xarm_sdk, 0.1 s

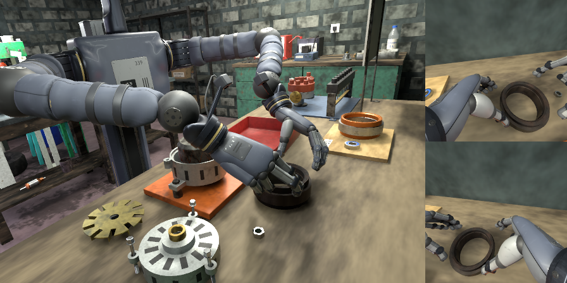R 700 7 76, -7 55 -83, 99 13 0, 94, tips 15 -8 124, 23 101 125, 6 101 125, -10 40 66, -21 39 60. L 665 133 54, 22 -51 -83, -92 -40 0, 76, tips 15 -2 126, 21 -92 126, 4 -94 125, -12 -94 122, -28 -93 108. Camera 1002 -344 345, -75 55 -37, 62 78 -9
right.set_servo_cartesian([699.7, 7.2, 75.6, 179.8, -33.9, 97.7])
right.set_gripper_position(836)
right.move_thumb(14.6, -7.9, 124.2)
right.move_index(23.3, 101.4, 125.4)
right.move_middle(6.4, 101.5, 125.3)
right.move_ring(-9.6, 40.0, 66.0)
right.move_little(-21.0, 38.8, 60.0)
left.set_servo_cartesian([664.5, 132.6, 53.9, 179.9, -33.9, -66.4])
left.set_gripper_position(672)
left.move_thumb(15.0, -2.5, 126.1)
left.move_index(20.8, -92.3, 125.6)
left.move_middle(3.8, -94.4, 125.4)
left.move_ring(-12.2, -93.8, 121.6)
left.move_little(-27.8, -92.7, 108.0)

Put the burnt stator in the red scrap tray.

right.set_servo_cartesian([692.3, -3.5, 108.2, 179.9, -32.8, 97.6])
right.set_gripper_position(840)
right.move_thumb(13.9, -8.8, 124.3)
right.move_index(23.4, 101.5, 125.4)
right.move_middle(6.6, 101.8, 125.6)
right.move_ring(-9.6, 40.1, 66.1)
right.move_little(-20.8, 38.6, 59.9)
left.set_servo_cartesian([664.7, 132.7, 62.7, 179.9, -33.9, -66.4])
left.set_gripper_position(572)
left.move_thumb(14.9, -3.1, 124.8)
left.move_index(20.8, -81.3, 125.6)
left.move_middle(3.8, -82.5, 125.4)
left.move_ring(-12.2, -81.8, 121.6)
left.move_little(-27.8, -81.7, 109.0)
